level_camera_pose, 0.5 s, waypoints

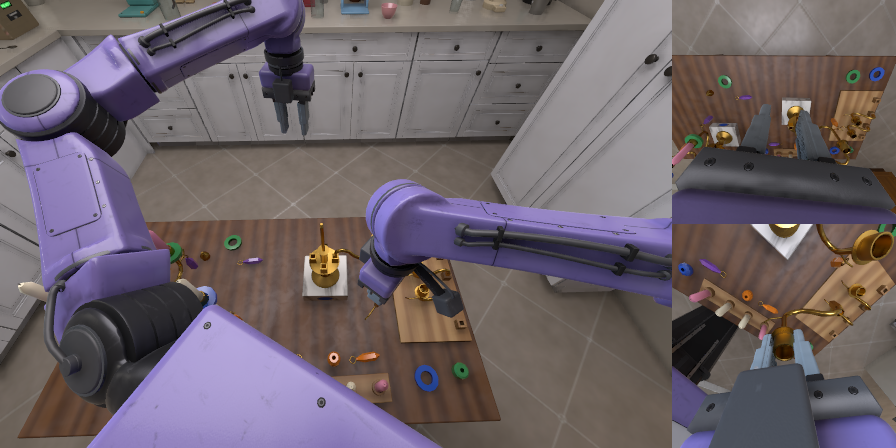R 81 435 171, 1 100 1, 64 -2 76, 27. L -93 340 514, 0 100 -1, 99 0 -15, 35. Base. Head 29 54. Camera 746, 0 81 58, 100 0 0
R520609293501600501564498576027 L477585378500600499599500485035 B500500500 E500500

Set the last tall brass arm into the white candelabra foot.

R494609295500600499509501600017
